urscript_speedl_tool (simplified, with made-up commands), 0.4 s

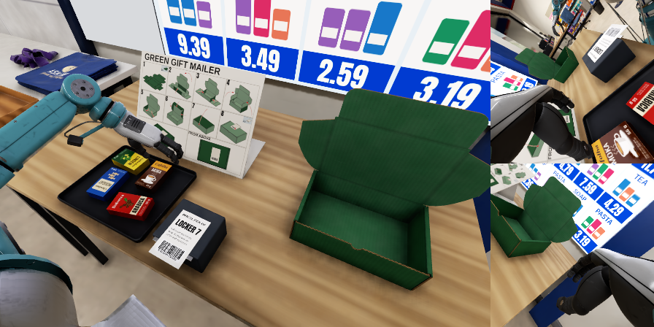R 494 397 42, 6 94 34, 15 -35 93, 42, tips 15 18 124, 21 75 126, 4 75 125. L -226 435 464, 13 97 23, -97 7 23, 76, tips 15 -1 125, 21 -92 125, 4 -92 125. Base. Head 34 45. Camera 542, 0 70 71, 100 0 0

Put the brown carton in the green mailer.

right: speedl(in_tool([0.000, 0.000, 0.000, 0.00, 0.00, 0.00]), a=5)
right: rq_move(144)
right: set_thumb([0.000, 0.000, 0.000])
right: set_index([0.000, 0.000, 0.000])
right: set_middle([0.000, 0.000, 0.000])
left: speedl(in_tool([0.006, 0.085, 0.008, -0.07, -0.03, 0.25]), a=5)
left: rq_move(52)
left: set_thumb([0.000, 0.000, 0.000])
left: set_index([0.000, 0.000, 0.000])
left: set_middle([0.000, 0.000, 0.000])
set_base([0.000, 0.000, 0.000])
set_head([0.00, 0.00])
